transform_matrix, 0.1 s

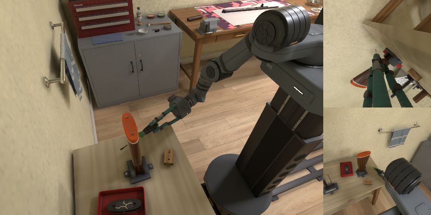R 543 -144 74, 92 39 -10, -10 -3 -99, 31. Base. Camera 656 417 777, -19 -68 -71, -96 27 0
matrix: 0.389 -0.099 0.916 0.543 -0.921 -0.032 0.388 -0.144 -0.009 -0.995 -0.104 0.074; gripper: 0.031
base: 0.000 0.000 0.000

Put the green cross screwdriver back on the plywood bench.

matrix: 0.388 -0.097 0.917 0.543 -0.922 -0.032 0.386 -0.144 -0.008 -0.995 -0.102 0.051; gripper: 0.000
